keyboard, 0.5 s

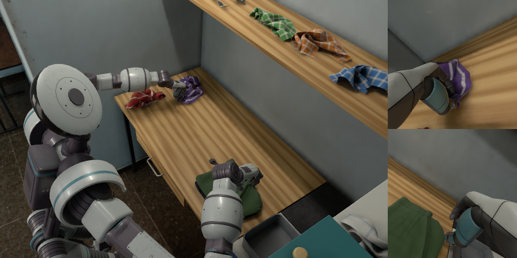R 259 1166 816, 13 99 7, 84 -15 52, 37, tips 21 29 153, 30 87 155, 6 87 154. L -62 1373 1641, 2 100 2, -65 2 -76, 12, tips 23 -45 150, 30 -75 153, 6 -81 153. Base. Camera 2212, 2 71 70, 100 -2 0

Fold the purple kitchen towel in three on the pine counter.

L> f3 x7 thumb -1 1 2 index 0 2 1 middle 0 5 0
